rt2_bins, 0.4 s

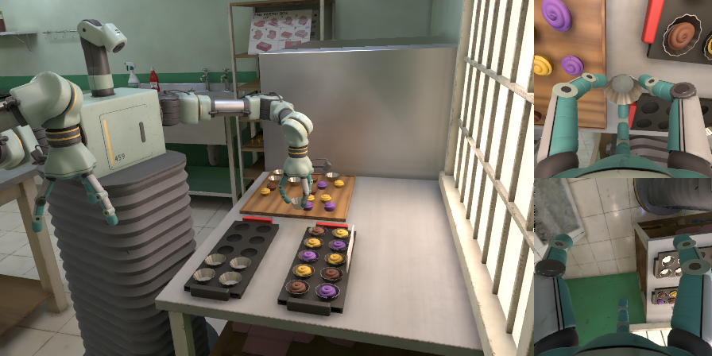R 331 -321 279, 0 0 -100, 37 93 0, 142, tips 0 -82 147, 71 41 147, -71 41 147. L 491 312 88, 0 0 -100, 79 -61 0, 52, tips 0 33 147, 29 -17 146, -31 -17 147. Base. Camera 1075 -744 623, -52 78 -35, 84 54 -5

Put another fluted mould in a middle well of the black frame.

0 128 128 128 128 128 128 0 128 128 128 128 128 128 128 128 128 119 55 128 128 128 128 188 128 128 128 129 128 129 128 128 128 128 128 128
